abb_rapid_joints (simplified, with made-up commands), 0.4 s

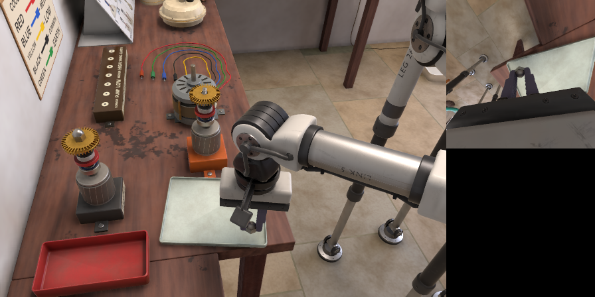R joints -75 92 99 128 94 81 -119, 610 73 54, 0 -1 -100, 91 -41 0, 17. Torso joints 558. Camera 785 413 609, -24 -68 -70, -95 32 1
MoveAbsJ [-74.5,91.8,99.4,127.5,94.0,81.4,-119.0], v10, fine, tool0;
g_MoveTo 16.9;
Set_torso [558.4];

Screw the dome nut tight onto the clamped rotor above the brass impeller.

MoveAbsJ [-71.0,97.5,86.9,128.3,81.8,88.0,-126.5], v300, fine, tool0;
g_MoveTo 0.0;
